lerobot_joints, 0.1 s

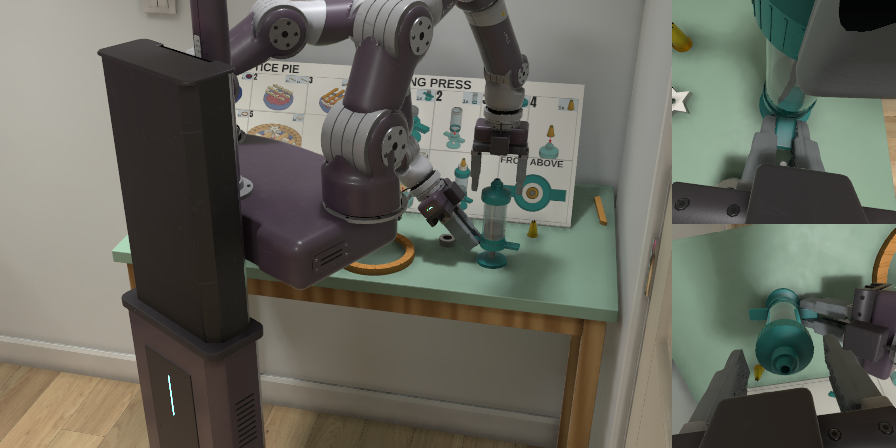R joints -4 25 31 91 0 34 153, 455 -164 966, -1 0 -100, -51 86 1, 72. L joints -29 58 21 95 -44 -38 6, 437 -125 841, 26 -62 -74, -92 -38 0, 17. Torso joints 767. Base. Camera -810 -999 1679, 62 63 -47, 70 -71 -2
{"right_j1.pos": -3.6, "right_j2.pos": 24.6, "right_j3.pos": 30.8, "right_j4.pos": 90.8, "right_j5.pos": 0.1, "right_j6.pos": 34.3, "right_j7.pos": 152.7, "right_grip.pos": 76, "left_j1.pos": -28.8, "left_j2.pos": 58.0, "left_j3.pos": 20.6, "left_j4.pos": 94.9, "left_j5.pos": -43.6, "left_j6.pos": -37.6, "left_j7.pos": 6.2, "left_grip.pos": 18, "t1.pos": 767.5, "forward.pos": 0.0, "left.pos": 0.0, "turn_left.pos": 0.0}

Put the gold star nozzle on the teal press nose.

{"right_j1.pos": -3.5, "right_j2.pos": 20.6, "right_j3.pos": 28.7, "right_j4.pos": 91.9, "right_j5.pos": -0.3, "right_j6.pos": 37.9, "right_j7.pos": 141.9, "right_grip.pos": 48, "left_j1.pos": -28.8, "left_j2.pos": 58.0, "left_j3.pos": 20.6, "left_j4.pos": 94.9, "left_j5.pos": -43.6, "left_j6.pos": -37.5, "left_j7.pos": 6.3, "left_grip.pos": 0, "t1.pos": 767.4, "forward.pos": 0.3, "left.pos": -0.1, "turn_left.pos": 0.0}
